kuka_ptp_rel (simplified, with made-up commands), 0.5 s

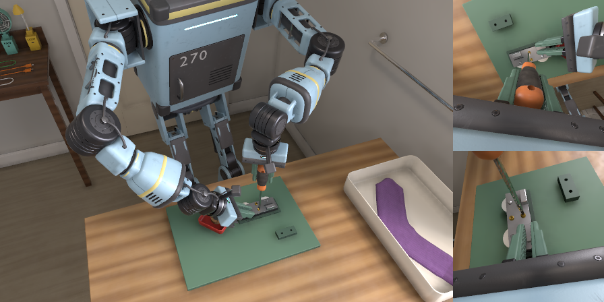R joints 97 33 -129 86 -1 16 -109, 490 -88 46, 14 75 -65, 98 -19 0, 10. L joints 98 1 -91 72 -97 87 29, 492 -49 187, -1 0 -100, -66 -75 0, 31. Torso joints 481. Base. Camera 993 -451 942, -61 35 -72, 51 86 -1

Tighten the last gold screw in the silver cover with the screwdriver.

R: GRIP(0.0)
L: PTP_REL {A1 -1.37, A2 -0.56, A3 2.02, A4 -0.53, A5 -1.80, A6 1.70, A7 61.18}
L: GRIP(0.2)
